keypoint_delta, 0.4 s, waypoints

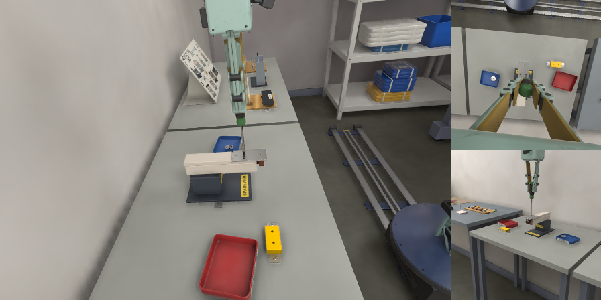R 5 259 565, 1 100 0, -11 0 -99, 30. Camera 570, -7 58 81, 99 11 0

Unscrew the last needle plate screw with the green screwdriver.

R501491501513500486485500512
